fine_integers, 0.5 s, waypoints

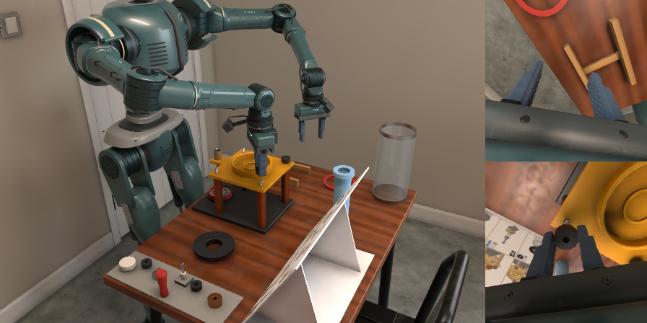R 481 -88 209, 0 0 -100, -71 70 0, 29. L 469 280 152, 0 1 -100, -66 -75 0, 58. Base. Camera 1029 -1024 818, -48 74 -47, 85 53 -4
48107,-8827,20938,12144,-28953,21,2857,46939,27986,15165,-29322,11125,7,5830,0,0,0

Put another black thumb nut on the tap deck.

48072,-8696,19656,13023,-28569,22,1577,46924,27934,15183,-29319,11121,12,5831,-5,0,-1
